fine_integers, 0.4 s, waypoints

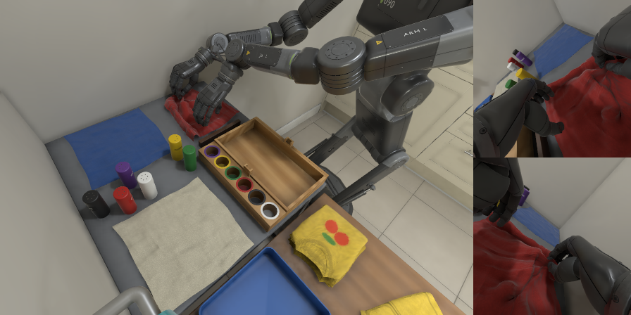R 602 -248 36, 36 16 -92, 85 36 39, 0, tips 15 49 120, 22 59 125, 4 57 124, -12 54 122, -28 56 109. L 534 -116 42, 2 0 -100, -92 -39 -2, 60, tips 15 -9 125, 21 -84 125, 4 -84 125, -13 -85 122, -27 -87 109. Base. Camera 675 500 608, -25 -57 -78, -95 30 8
60180,-24758,3566,15935,24043,4914,0,1479,4868,11992,2173,5939,12502,389,5744,12406,-1230,5425,12200,-2778,5614,10915,53365,-11568,4188,-26058,17327,-239,5965,1465,-946,12452,2098,-8430,12521,365,-8392,12543,-1271,-8493,12170,-2749,-8670,10917,0,0,0

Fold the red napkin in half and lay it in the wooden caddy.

60228,-24737,3636,15889,23985,5005,0,1845,6771,10956,2030,4284,11860,444,5019,12092,-1232,5432,12205,-2762,5700,10917,53439,-11570,3850,-26040,17284,-222,6011,1473,-923,12450,2093,-8472,12521,369,-8412,12546,-1265,-8438,12170,-2748,-8665,10919,34,-75,0
